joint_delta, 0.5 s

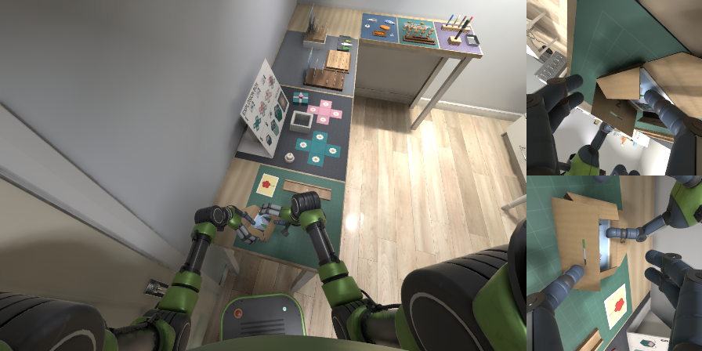R joints -9 -7 95 6 -84 -57, 454 -62 76, 30 67 -68, 28 62 73, 73, tips 0 -46 146, 12 44 147, -12 44 147. L joints -12 -4 83 29 -50 -158, 416 8 35, -26 -64 -72, 93 3 -37, 72, tips 0 45 145, 12 -44 147, -12 -44 147. Torso joints 816. Base. Camera 100 -6 956, 53 -4 -85, -8 -100 0

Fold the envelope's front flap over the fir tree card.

R526463470545588457499t500500500i500501500m500501500 L499506485497495504510t500510500i500500500m500500500 B500500500
